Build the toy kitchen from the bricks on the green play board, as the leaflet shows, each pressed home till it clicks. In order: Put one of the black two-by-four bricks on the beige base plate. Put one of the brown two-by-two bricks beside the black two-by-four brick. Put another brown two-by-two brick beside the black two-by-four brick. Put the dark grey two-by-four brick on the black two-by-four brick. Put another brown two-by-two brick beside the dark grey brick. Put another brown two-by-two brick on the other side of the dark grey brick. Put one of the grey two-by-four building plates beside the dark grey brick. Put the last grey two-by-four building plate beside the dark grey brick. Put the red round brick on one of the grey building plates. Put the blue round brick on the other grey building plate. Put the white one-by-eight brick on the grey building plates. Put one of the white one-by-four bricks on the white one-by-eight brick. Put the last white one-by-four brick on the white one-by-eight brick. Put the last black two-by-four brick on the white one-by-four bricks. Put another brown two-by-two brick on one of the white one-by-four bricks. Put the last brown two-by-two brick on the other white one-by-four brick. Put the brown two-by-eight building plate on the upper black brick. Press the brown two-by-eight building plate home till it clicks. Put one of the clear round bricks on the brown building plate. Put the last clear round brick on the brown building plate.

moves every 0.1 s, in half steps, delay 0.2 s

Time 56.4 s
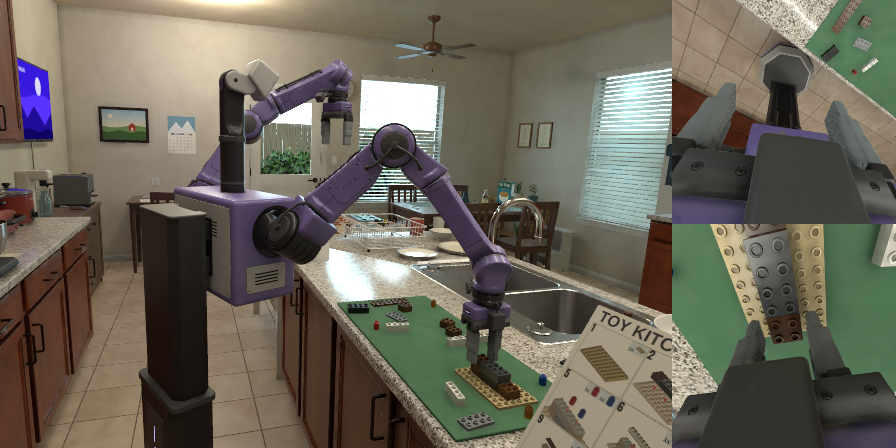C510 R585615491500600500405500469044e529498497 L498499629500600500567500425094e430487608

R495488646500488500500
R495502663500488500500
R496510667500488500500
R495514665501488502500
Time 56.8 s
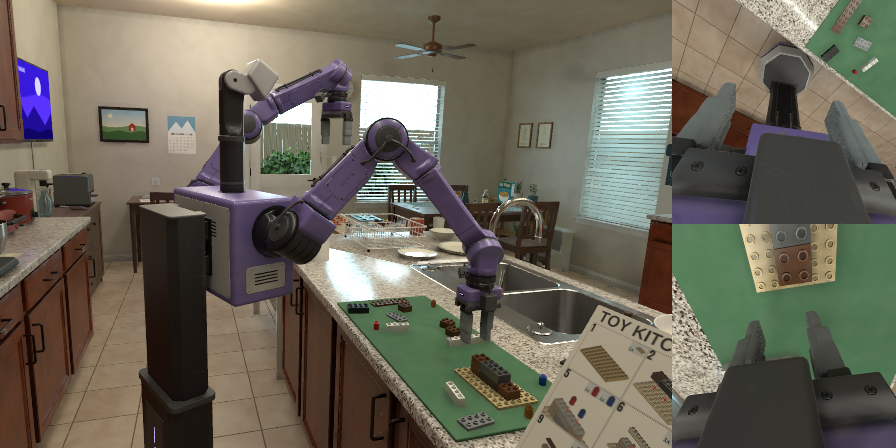C510 R585610507500600500407500464044e526495504 L498498629500600500567500425094e430487608

R493516659501488502500
R494520645501488502500
R495526614
R496528581502494499500
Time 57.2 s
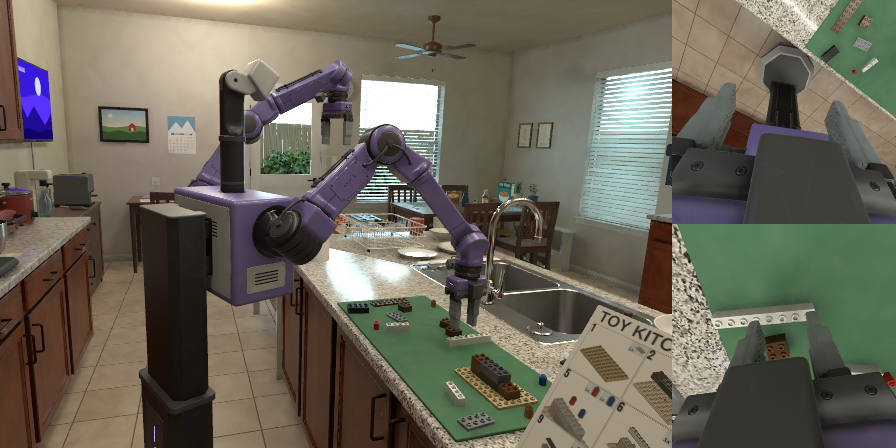C510 R584612532500600500409500459044e525498518 L498499629500600500567500425094e430487608

R498522545502496499500
hold
hold
hold
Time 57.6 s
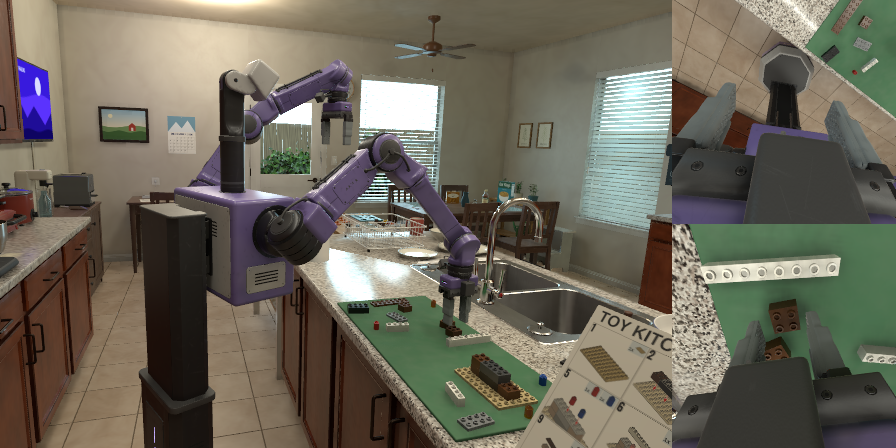C510 R584616545500600500410500455044e526503526 L498499629500600500567500425094e430487608

hold
hold
R497512502
R496524500
R494536501
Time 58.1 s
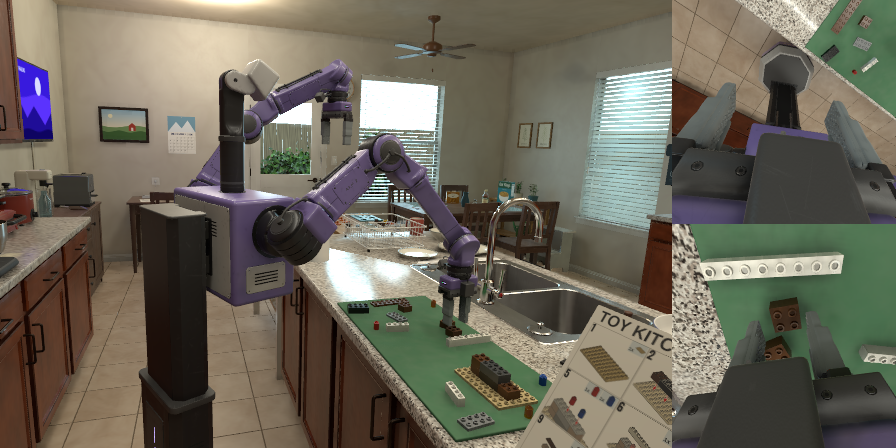C510 R584616545500600500411500455044e526503526 L498499629500600500567500425094e430487608

R497540499
R498532501
hold
R500508500
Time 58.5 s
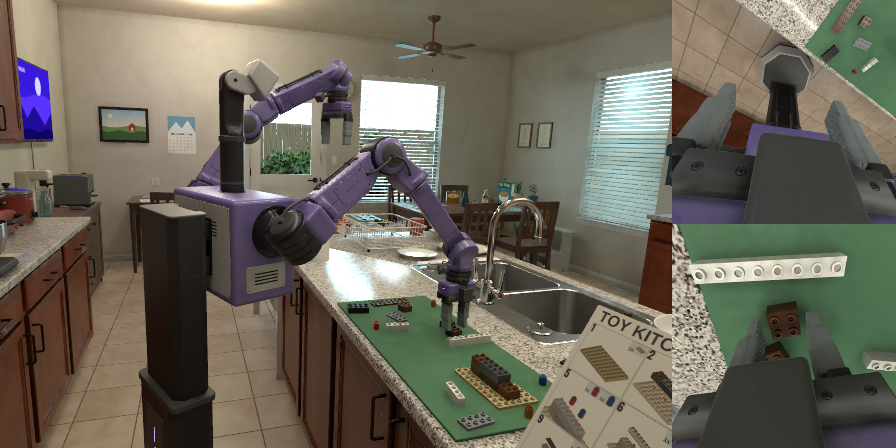C510 R583621545500600500411500455044e528506527 L498499629500600500567500425094e430487608

hold
hold
hold
R500500500500500500460
